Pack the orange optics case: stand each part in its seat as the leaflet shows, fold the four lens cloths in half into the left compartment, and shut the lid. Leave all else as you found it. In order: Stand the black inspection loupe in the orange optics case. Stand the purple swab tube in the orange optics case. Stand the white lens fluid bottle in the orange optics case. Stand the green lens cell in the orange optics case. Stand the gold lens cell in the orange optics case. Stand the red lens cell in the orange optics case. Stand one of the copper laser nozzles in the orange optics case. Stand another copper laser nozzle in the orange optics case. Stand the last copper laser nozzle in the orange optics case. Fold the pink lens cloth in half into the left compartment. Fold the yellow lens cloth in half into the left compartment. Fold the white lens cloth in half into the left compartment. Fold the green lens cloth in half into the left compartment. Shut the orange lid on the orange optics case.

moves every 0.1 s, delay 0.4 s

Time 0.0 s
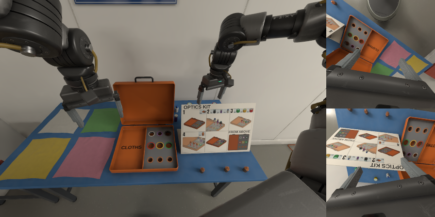C542 R553589362500600500407500464110e598504322 L448572313500600500407500464110e421475256 E479541

hold
E491498
E468494
E436489
E403483
E378479
E365476
E368477
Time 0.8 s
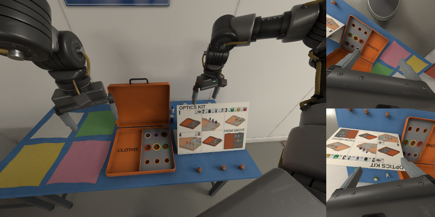C541 R543590366500600500410500457110e591504329 L442572309500600500410500457110e419475251 E475541

E383479
E411484
E446490
hold
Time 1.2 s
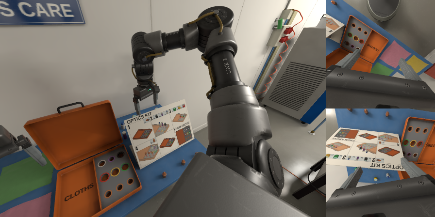C536 R466592368500600500443500418110e526507360 L407575268500600500443500418110e416477207 E445535

hold
hold
hold
hold
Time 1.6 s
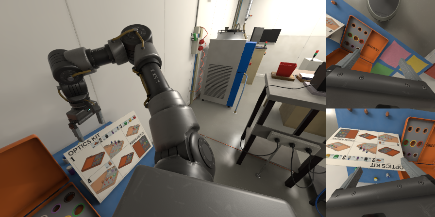C532 R416594346500600500477500403110e474509361 L397576232500600500477500403110e427479177 E424532

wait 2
B500500496
B500500490
B500500483
B500500476
R501500501 B500500469
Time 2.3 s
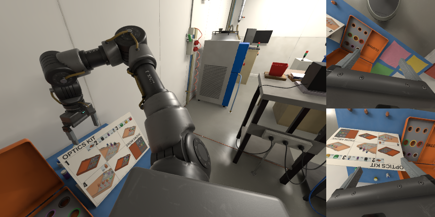C532 R413594345500600500479500402110e472509360 L396577230500600500479500402110e428479176 E423531

B500500463
R501500501 L501500501 B500500457
B500500450
B500500445
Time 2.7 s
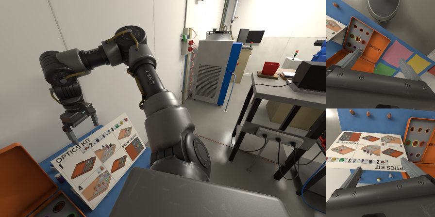C532 R414594345500600500479500402110e472509360 L396577230500600500479500402110e428479176 E423531

B500500441
R501500500 B500500436
B500500432
R501499500 B500500428
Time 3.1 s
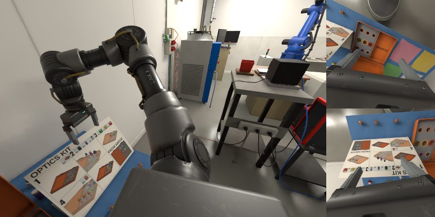C532 R414594345500600500479500402110e472509360 L397577230500600500479500402110e429479176 E423531

R501499500 L500499500 B500500424
B500500422
L501500501 B500500420
R501500500 B500500419
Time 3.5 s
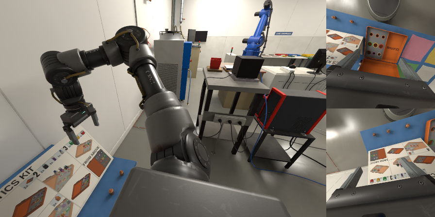C532 R414594345500600500479500402110e472509360 L397577230500600500479500402110e428479176 E423531

B500500418
B500500417
B500500418
B500500418
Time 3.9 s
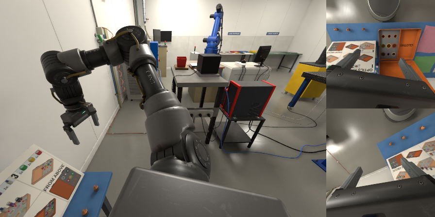C532 R414594345500600500479500402110e472509360 L396577230500600500479500402110e428479176 E423531

B500500420
B500500422
B500500424
B500500427
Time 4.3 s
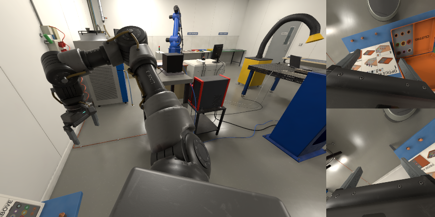C532 R414594345500600500479500402110e472509360 L397577230500600500479500402110e428480176 E423531

B500500431
B500500435
B500500440
B500500446
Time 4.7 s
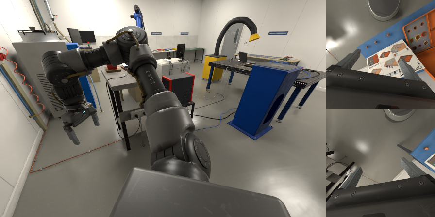C532 R414594345500600500479500402110e472509360 L397577230500600500479500402110e428480176 E423531

L500500498 B500500450
R499499499 B500500456
B500500463
B500500469
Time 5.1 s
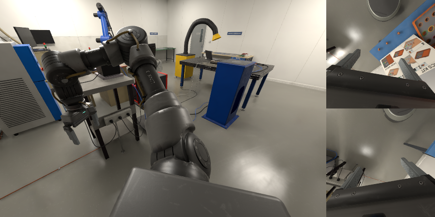C532 R414594345500600500479500402110e472509360 L396577230500600500479500402110e428479176 E423531

R500500498 B500500475
B500500482
R499500499 L499500498 B500500489
hold
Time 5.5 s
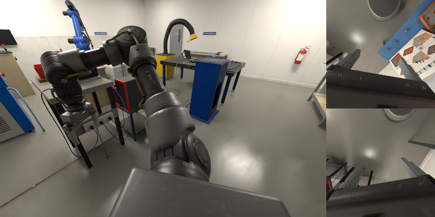C532 R414594345500600500479500402110e472509360 L397577230500600500479500402110e428479176 E423531

B507500500
B519500501
B531500501
R494503501 B542500501
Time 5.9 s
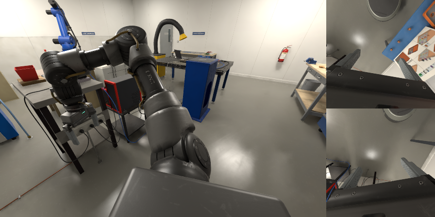C532 R414594345500600500479500402110e472509360 L396577230500600500479500402110e428479176 E423531

B552500501
L497501501 B559500501
B560500502
B560500502
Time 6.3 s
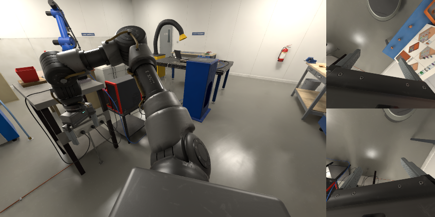C532 R413593345499600500479500402110e470509361 L396576230499600500479500402110e426480177 E423531

L502499499 B559500501
B554500501
B545500501
B536500501
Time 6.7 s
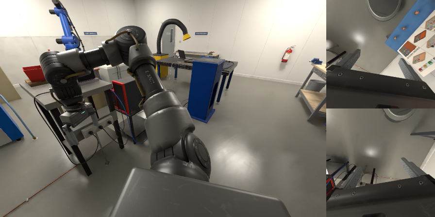C532 R414594345500600500479500402110e472509360 L396577230500600500479500402110e429479176 E423531

B524500501
B511500501
B502500502
B499500506
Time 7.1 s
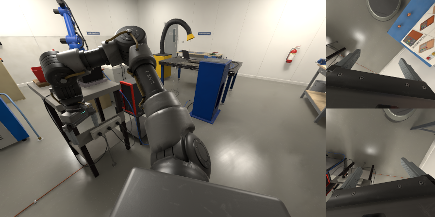C532 R414594345500600500479500402110e473509360 L397577230500600500479500402110e430479176 E423531

B499500513
B500500520
B500500526
R497500499 B500500531
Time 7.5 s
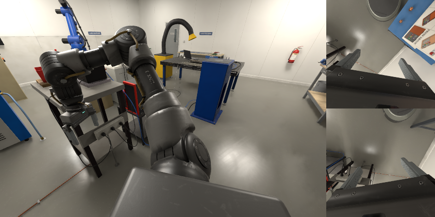C532 R414594345500600500479500402110e472509360 L397577230500600500479500402110e429479176 E423531

L501499498 B500500537
L502499498 B500500542
B500500546
R499500499 B500500551
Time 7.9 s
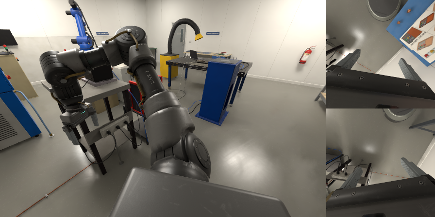C532 R414594345500600500479500402110e472509360 L396577230500600500479500402110e429479176 E423531

B500500555
B500500561
L500499498 B500500564
L501499498 B500500568
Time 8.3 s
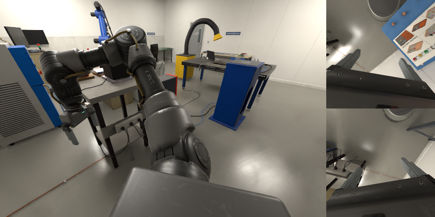C532 R413594345500600500479500402110e471509360 L396576230500600500479500402110e428479176 E423531

B500500571
R500500499 B500500576
B500500577
B500500578
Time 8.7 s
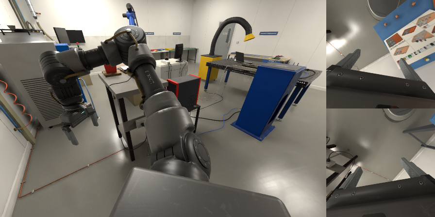C532 R413594345500600500479500402110e471509360 L396577229500600500479500402110e428479175 E423531

B500500581
B500500582
B500500583
B500500585
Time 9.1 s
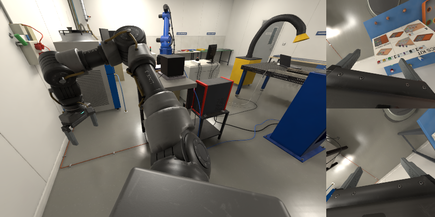C532 R413594344500600500479500402110e471509360 L396577229500600500479500402110e429479175 E423531

L500500499 B500500584
B500500584
B500500584
B500500582
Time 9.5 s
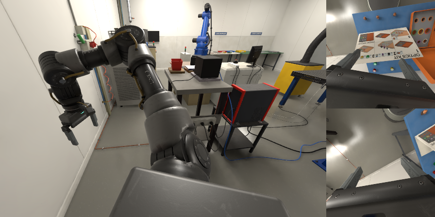C532 R413594344500600500479500402110e471509360 L396576229500600500479500402110e428479175 E423531

B500500580
B500500578
B500500576
B500500574
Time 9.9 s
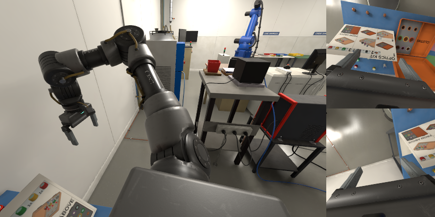C532 R413594344500600500479500402110e471509360 L396577229500600500479500402110e428479175 E423531

B500500571
B500500567
B500500562
B500500557
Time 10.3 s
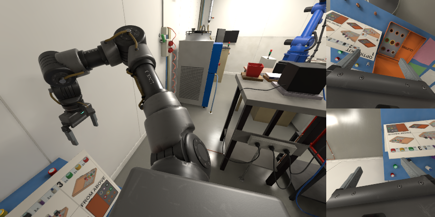C532 R413594344500600500479500402110e471509360 L396577229500600500479500402110e428479175 E423531

B500500554
R501500501 L501500501 B500500549
B500500544
B500500539
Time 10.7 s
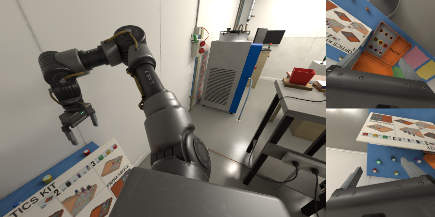C532 R413594344500600500479500402110e471509360 L396577229500600500479500402110e429479176 E423531

B500500533
B500500527
R502500501 L501499501 B500500522
B500500516
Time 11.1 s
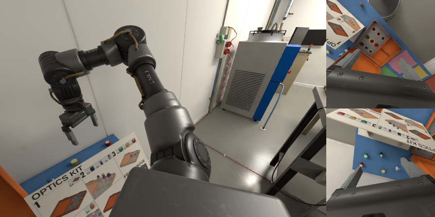C532 R413594345500600500479500402110e471509360 L396577229500600500479500402110e428479176 E423531

L500500501 B500500510
L500500501 B500500504
hold
hold
